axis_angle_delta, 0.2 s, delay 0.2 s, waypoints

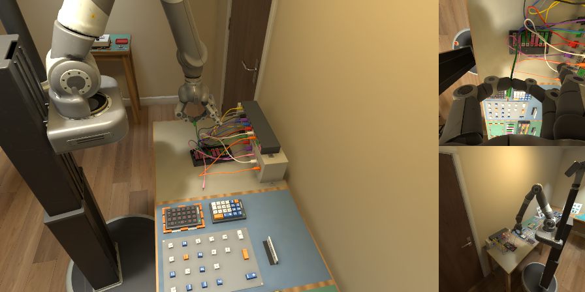R 420 67 1073, 3 0 -100, 98 -19 3, 0, tips 0 -13 158, 30 98 175, 0 8 159, -30 102 174. Base. Camera 150 -727 1716, 33 66 -68, 92 -39 7

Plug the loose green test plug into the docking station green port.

position: 0.7 -0.4 0.8; rotation: 0.00 0.00 1.00 4.5; gripper: 0.0; thumb: 0.0 2.1 -1.6; index: 0.0 0.0 0.0; middle: 0.0 -2.9 -2.3; ring: 0.0 0.7 -0.4
base: 0.0 0.0 0.0
